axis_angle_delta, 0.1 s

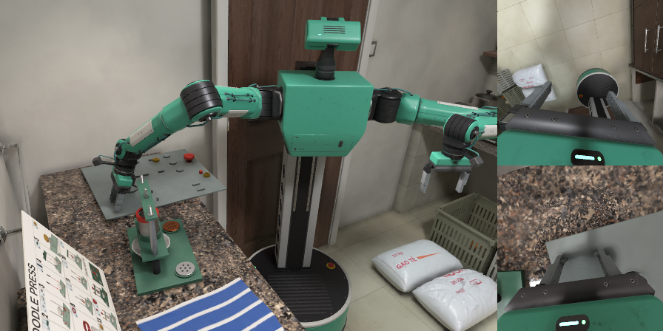R 284 -764 36, 14 -32 -94, -92 -40 0, 67. L 448 316 188, 0 0 -100, 0 -100 0, 110. Base. Camera 1448 -392 814, -88 7 -47, 7 100 3

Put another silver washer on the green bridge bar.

right position: -0.8 2.0 0.0; rotation: 0.07 0.12 -0.99 2.4; gripper: 5.8
left position: 0.0 0.1 0.0; rotation: -0.76 -0.65 -0.04 0.1
base: 0.0 0.0 0.0
